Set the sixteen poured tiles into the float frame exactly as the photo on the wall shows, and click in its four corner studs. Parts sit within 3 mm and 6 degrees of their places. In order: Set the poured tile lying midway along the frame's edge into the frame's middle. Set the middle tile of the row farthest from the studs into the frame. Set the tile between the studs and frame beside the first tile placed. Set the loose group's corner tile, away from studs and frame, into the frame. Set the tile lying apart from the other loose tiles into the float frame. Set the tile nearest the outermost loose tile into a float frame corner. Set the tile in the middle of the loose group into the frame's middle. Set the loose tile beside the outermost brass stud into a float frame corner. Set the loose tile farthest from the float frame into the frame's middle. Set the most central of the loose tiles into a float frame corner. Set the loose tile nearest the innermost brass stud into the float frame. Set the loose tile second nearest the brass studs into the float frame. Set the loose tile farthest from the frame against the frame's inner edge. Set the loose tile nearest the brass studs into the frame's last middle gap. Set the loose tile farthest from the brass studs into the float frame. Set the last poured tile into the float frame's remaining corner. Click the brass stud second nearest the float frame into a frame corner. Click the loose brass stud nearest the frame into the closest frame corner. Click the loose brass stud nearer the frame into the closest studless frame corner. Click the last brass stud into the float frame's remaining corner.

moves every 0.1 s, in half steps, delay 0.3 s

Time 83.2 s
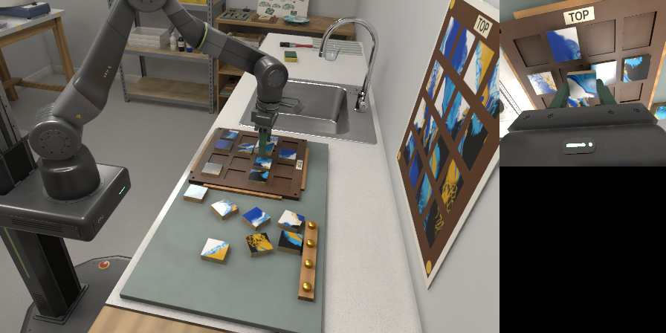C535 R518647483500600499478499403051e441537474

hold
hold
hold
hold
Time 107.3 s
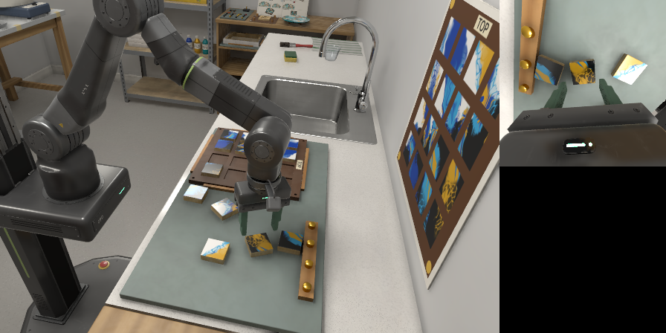C535 R512648391500600500404500473063e444539431

hold
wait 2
R498498504
hold
R498498504
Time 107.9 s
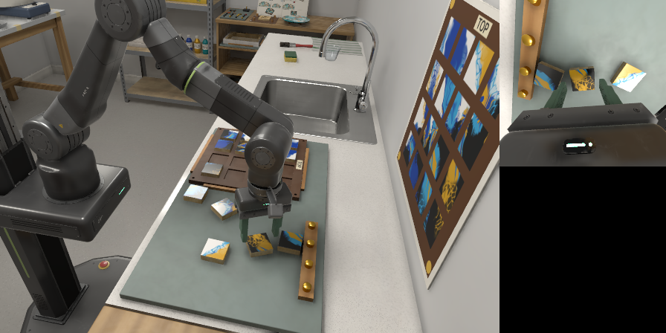C535 R512648390500600500404500472063e445540430

hold
hold
hold
hold
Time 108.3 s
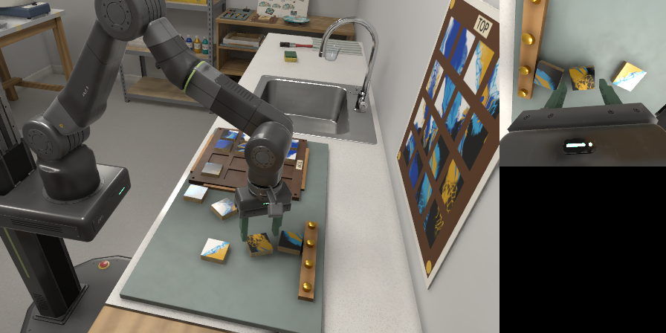C535 R512648391500600500404500472063e444540430

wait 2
R498516498500500500494
R498534498
R498534498
R500524500
R498510502
R498502502500500498483
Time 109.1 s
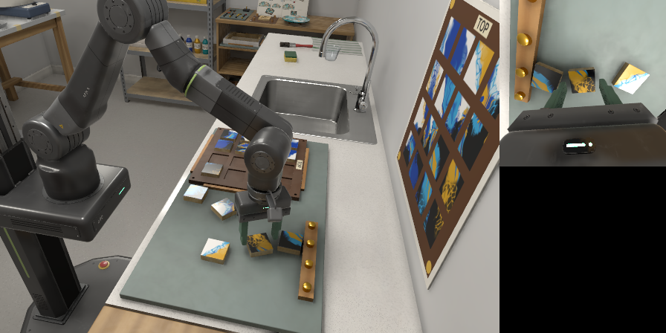C535 R512653390500600500404500472063e447542429

hold
hold
hold
R498496502
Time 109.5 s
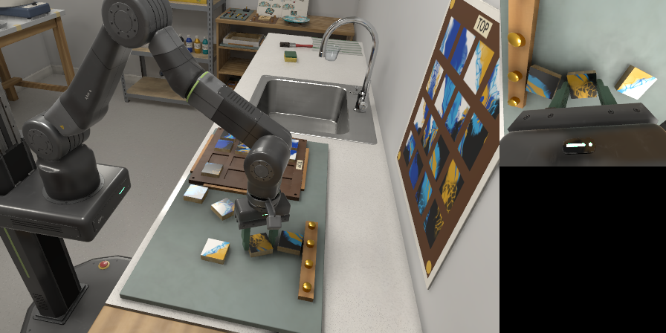C535 R512656390500600500404500472051e447542429

R498488502
R498474504
R496462516500494500500
R492454534500484500500
R481458564500468500500
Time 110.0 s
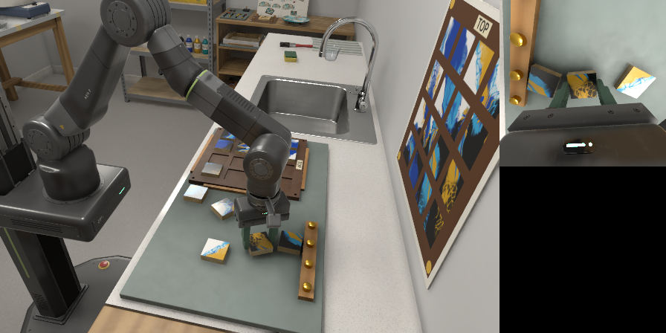C535 R512653390500600500404500472051e446541430

R475468592500456500500
R473480608500450500500
R473490612500446502500
R471496612500446502500
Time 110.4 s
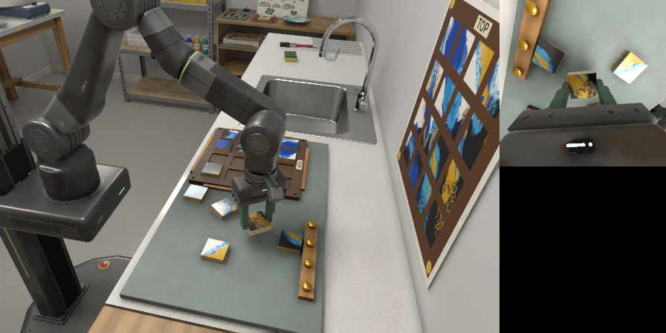C535 R508645404501600500413500451051e439534438

R471498610502448500500
R471500610502446500500
R473504608502448500500
R475510598502452500500
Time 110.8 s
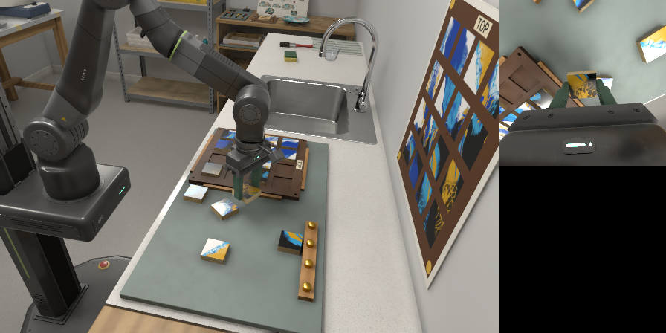C535 R502643428500600500440500420051e432528449

R477516582500460500500
R483516558500472500500
R490512536502482500500
R494508516
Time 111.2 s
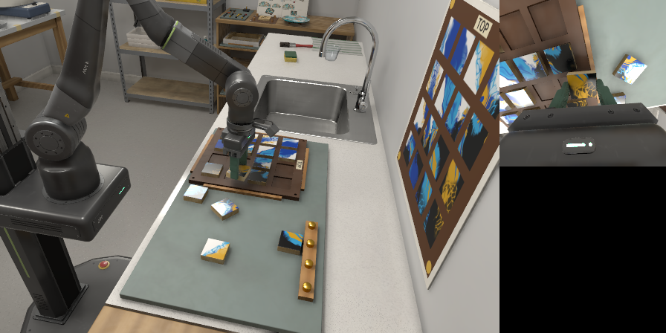C535 R497646450500600499472499404051e428526458

hold
hold
hold
hold
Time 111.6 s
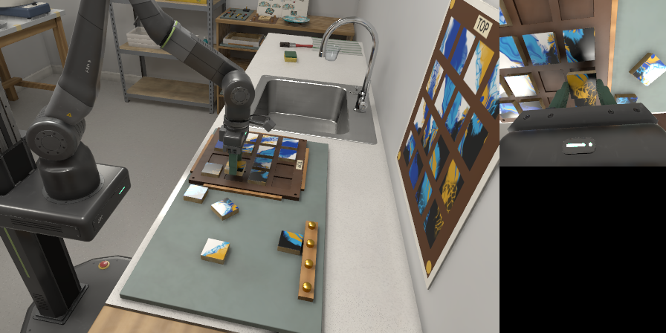C535 R496648455500600500480500402051e428527460

R498498498
R498498496
hold
hold
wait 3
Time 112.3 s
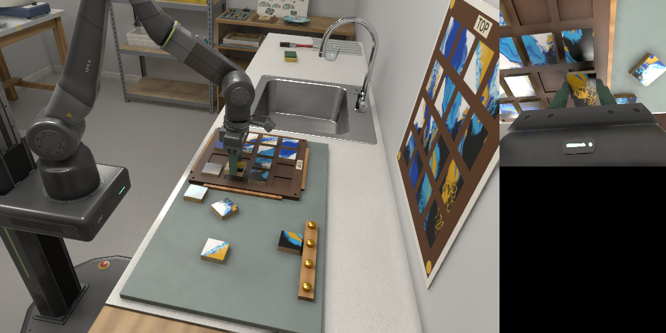C535 R496648454500600500480500402051e428527460

hold
R496512500
R496524500
R498522500
R498512500
R498506500
R496504500
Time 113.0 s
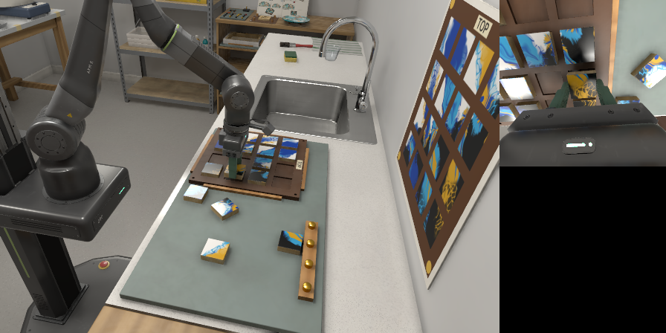C535 R496652455500600500480500402051e430528460

R496504500
R498504498
hold
hold
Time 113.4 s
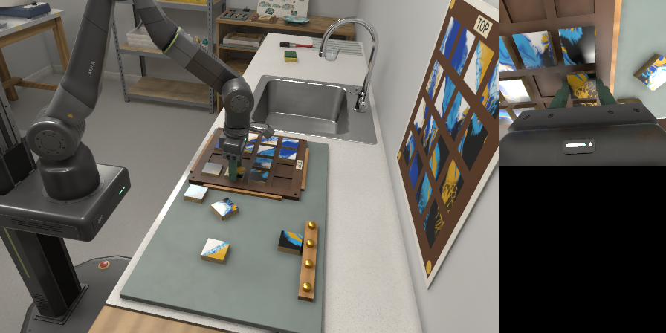C535 R496653455500600500480500402051e431528461

hold
R498500500500500500510
R498500500500500500506
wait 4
R498490500
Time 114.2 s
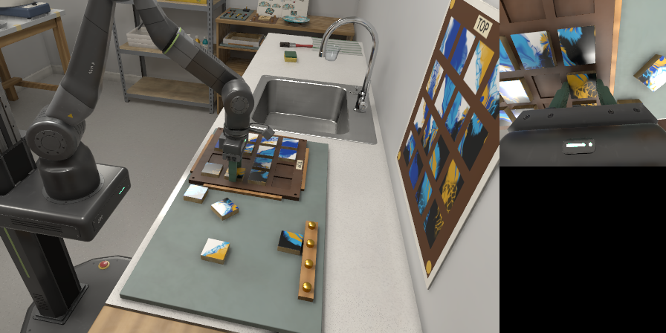C535 R496654455500600500480500402057e432529461

R498478500
R496468490
R494464476
R491466448500500500506
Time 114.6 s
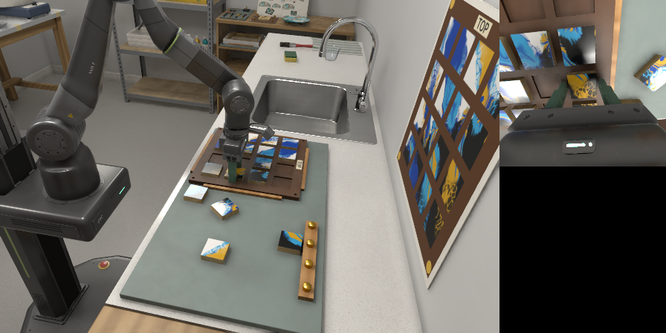C535 R496653455500600500480500402057e430528461

R489472414500502500500
R485482390
R485490382500502500500
R483494380
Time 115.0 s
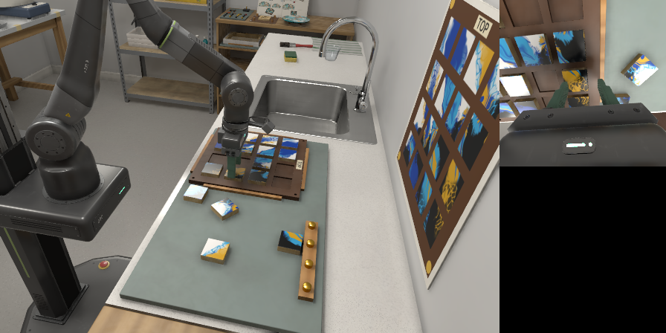C535 R495645446500600500480500402057e426525455

R483498380498502500500
R483502380498504500500
R483504380
R485510388498502500500
